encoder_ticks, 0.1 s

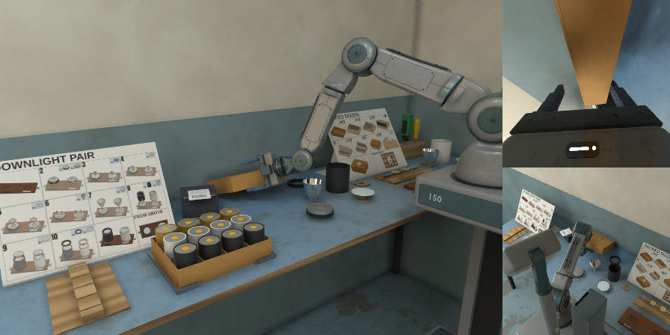R joints 74 61 14 101 -6 -50 91, 398 -619 102, 50 -79 -34, 0 40 -92, 86. Torso joints 589. Base. Camera 1029 392 469, -52 -81 -27, -84 55 -3
2888,2741,2207,3201,1984,1479,3088,86,589,0,0,2048

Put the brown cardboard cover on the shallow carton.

2888,2741,2207,3200,1984,1479,3088,53,589,0,0,2048
